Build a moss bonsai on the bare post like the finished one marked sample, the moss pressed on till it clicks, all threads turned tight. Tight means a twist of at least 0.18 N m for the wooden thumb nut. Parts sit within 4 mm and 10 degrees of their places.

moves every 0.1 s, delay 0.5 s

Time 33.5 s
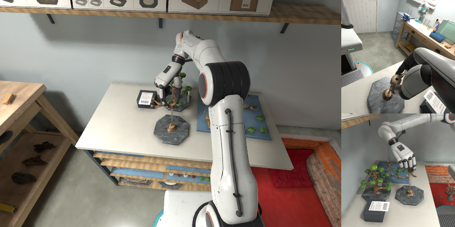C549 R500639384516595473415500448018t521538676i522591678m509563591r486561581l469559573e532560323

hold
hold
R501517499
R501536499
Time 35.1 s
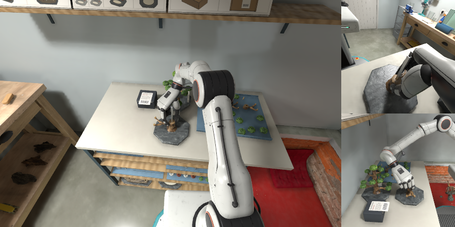C549 R500678384516595473415500448018t521538677i522590678m509564590r486561580l469559573e530572333

Rt500504499i501495499
Rt500501500i500498500m500500499r501500500
Rt500499500i500500501r500501499l500500499
Ri500501500
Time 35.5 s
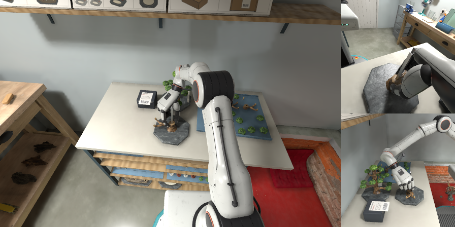C549 R500679384516595473415500448018t521538677i521590678m509564589r485561580l469559572e530573333

Rt500498500i500502500
Rt500498500i500502499
Rt500495500i500506500m500499503r500499502l500499502
Rt500497500i500506500r500498506
Rt500499500m500497510r500498505l501497507
Rt500501500m500498511r500498509l501499504
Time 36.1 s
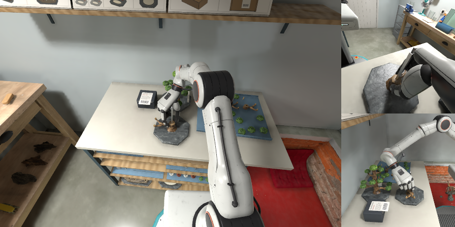C549 R500680384516595473415500448021t521536677i522593678m509564589r486561580l468559572e530573333

Rm499499510l502498508
Rt500501500m499502505r500499507
Rm500501503r500500503l501499505
Rm500501503r500499502
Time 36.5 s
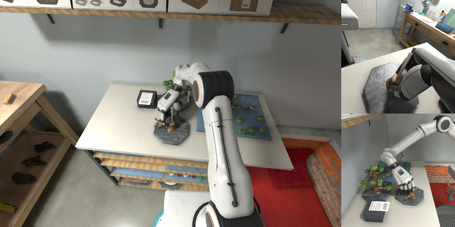C549 R500680384516595473415500448027t521533677i522599678m509562593r486559585l468557575e530573333

hold
R501497499t500497500i500502500l500500501
R499486502
R496473506500501500500
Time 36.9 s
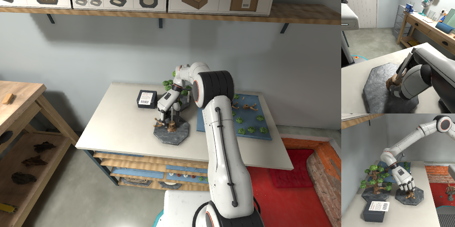C549 R500680384516595473415500448026t521534677i522600678m509562603r486558593l470555584e530573333

R491463515500504500500
R491460521500508500500
R509466520499514500500
R530472517499519500500
R545483517499521500500
